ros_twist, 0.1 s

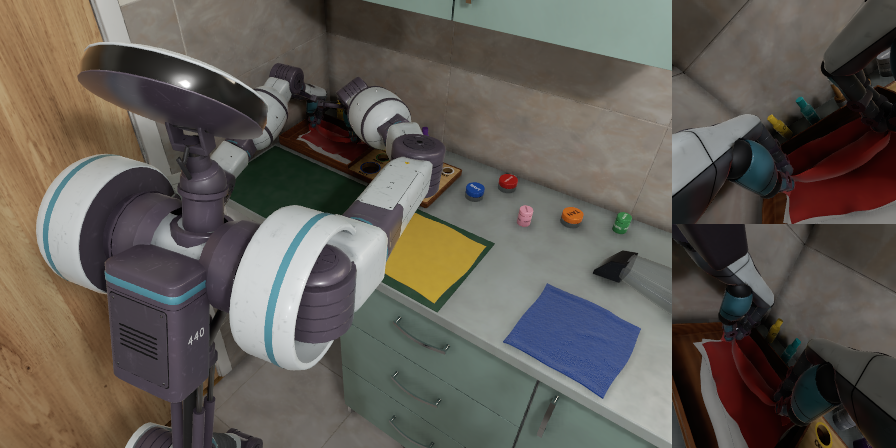R 970 145 68, 6 5 -100, 96 25 7, 0, tips 20 47 153, 30 59 154, 4 57 153. L 1008 310 66, 8 10 -99, -99 11 -7, 0, tips 23 -46 155, 30 -65 155, 11 -61 155. Base. Camera -394 -490 1004, 66 35 -66, 43 -90 -5

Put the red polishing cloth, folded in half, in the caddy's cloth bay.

right_twist: {linear: {x: -0.044, y: 0.009, z: -0.028}, angular: {x: 0.00, y: 0.00, z: 0.00}}
right_gripper: {position: 0.000}
right_thumb: {thumb_x: 0.000, thumb_y: 0.000, thumb_z: 0.000}
right_index: {index_x: 0.000, index_y: 0.000, index_z: 0.000}
right_middle: {middle_x: 0.000, middle_y: 0.000, middle_z: 0.000}
left_twist: {linear: {x: -0.041, y: 0.012, z: -0.023}, angular: {x: 0.00, y: 0.00, z: 0.00}}
left_gripper: {position: 0.000}
left_thumb: {thumb_x: 0.000, thumb_y: 0.000, thumb_z: 0.000}
left_index: {index_x: 0.000, index_y: 0.000, index_z: 0.000}
left_middle: {middle_x: 0.000, middle_y: 0.000, middle_z: 0.000}
cmd_vel: {linear: {x: 0.000, y: 0.000}, angular: {z: 0.00}}
